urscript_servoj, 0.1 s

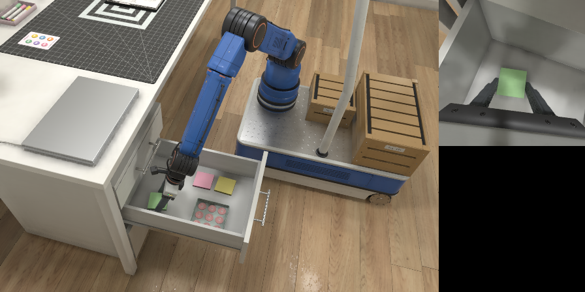R joints -71 50 91 -36 32 89, 633 719 18, 36 8 -93, 21 -98 -1, 75. Camera 275 1417 1247, 12 -64 -76, -97 -25 5
servoj([-1.2394, 0.8672, 1.5900, -0.6337, 0.5654, 1.5551])
rq_move(106)

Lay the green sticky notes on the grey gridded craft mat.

servoj([-1.2396, 0.8651, 1.5894, -0.6279, 0.5690, 1.5498])
rq_move(125)
